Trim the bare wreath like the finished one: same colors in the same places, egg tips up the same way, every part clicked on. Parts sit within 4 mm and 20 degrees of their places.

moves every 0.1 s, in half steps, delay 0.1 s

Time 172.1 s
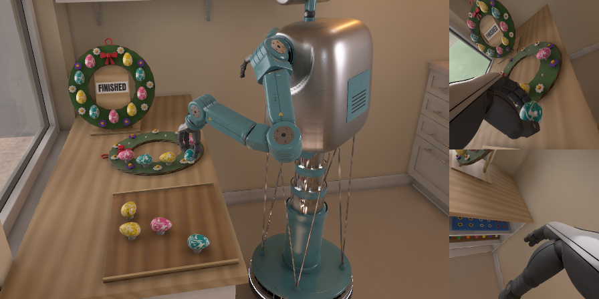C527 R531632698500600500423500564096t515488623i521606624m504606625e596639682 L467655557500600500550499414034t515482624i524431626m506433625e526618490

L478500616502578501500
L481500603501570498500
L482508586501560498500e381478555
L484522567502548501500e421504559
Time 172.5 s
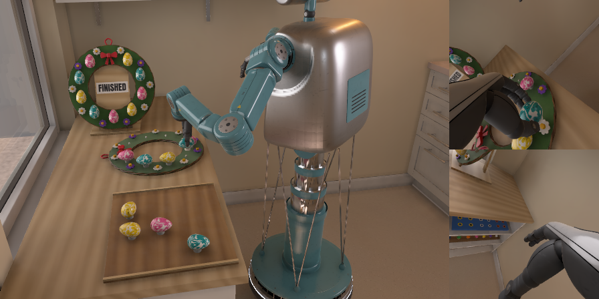C527 R531632698500600500423500564096t515488623i521606624m504606625e596639682 L462656581500600499493499400034t515482624i524431626m506434625e495612498

L489534548502532501500e460520550
L495536525
L498528509501504498500
Lt503473493i498513496m500513495
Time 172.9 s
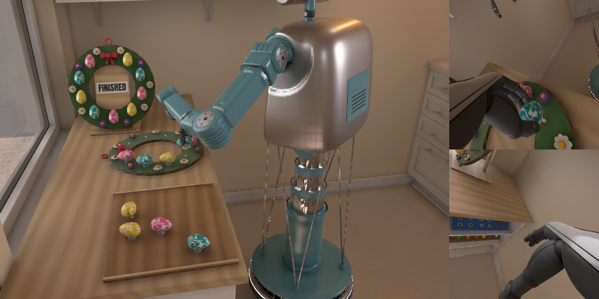C527 R531632698500600500423500564096t515488623i521606624m504606625e596639681 L460662588500600499479499402034t515482624i524431626m506434625e490615505

L500504500t503478495i498511497m500510496
hold
hold
L499510504500504500500
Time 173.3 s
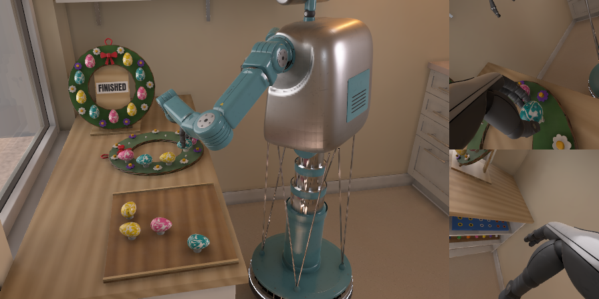C527 R531632698500600500423500564096t515488623i521606624m504606625e596639681 L460663588500600500478500402035t516482625i524431625m507433625e490616505

L498520506500508500500
L498524506500508500500
L499522502
L500518500500502500500
